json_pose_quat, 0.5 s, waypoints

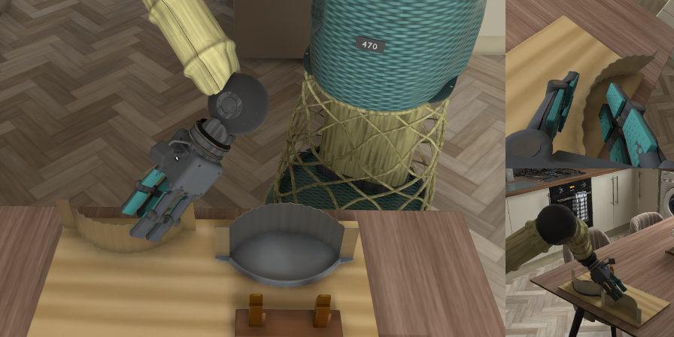R 768 -206 85, 49 -46 -74, -68 -73 0, 39. Camera 1210 147 710, -67 -27 -69, -39 92 2
{"arm": {"position": [0.768, -0.206, 0.085], "rotation": [0.133, 0.867, -0.342, 0.338], "gripper": 0.039}}

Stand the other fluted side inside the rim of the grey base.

{"arm": {"position": [0.768, -0.206, 0.072], "rotation": [0.131, 0.867, -0.342, 0.337]}}
